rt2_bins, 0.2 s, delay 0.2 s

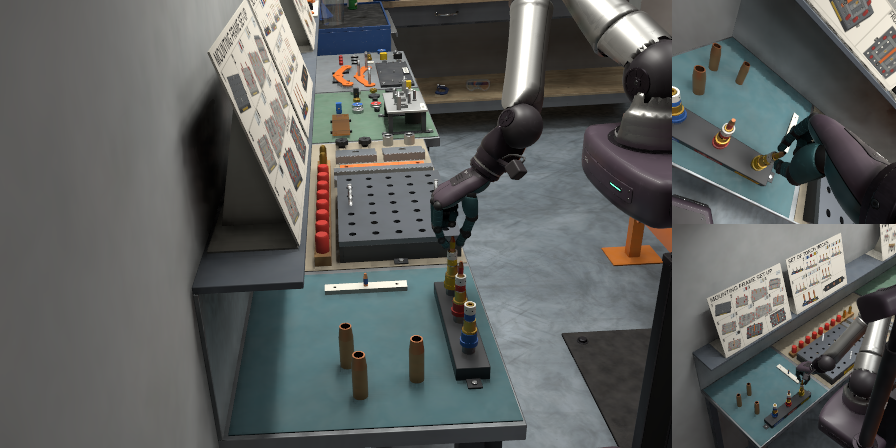R 382 -51 138, 0 0 -100, 100 -7 0, 4, tips 14 34 124, 18 61 125, 6 45 70, -10 42 62, -21 41 56. Base. Camera 651 1075 753, -5 -89 -45, -100 8 -6

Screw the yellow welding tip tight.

0 128 128 128 128 128 128 255 132 133 127 125 123 127 128 128 128 128 128 128 128 128 128 128 128 128
